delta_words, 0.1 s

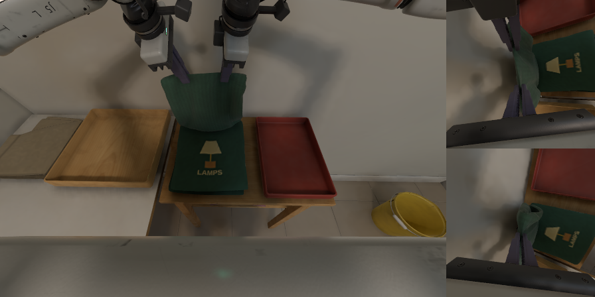R 4 285 457, -14 92 38, 3 38 -92, 6. L -115 286 452, 18 90 39, 3 39 -92, 7. Base. Head 0 56. Camera 1357, 0 83 56, 100 0 0

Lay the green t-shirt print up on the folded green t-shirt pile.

R right 1 down 15 near 17 tipnear 1 close 1 L down 14 near 16 tipnear 1 close 1 E500499
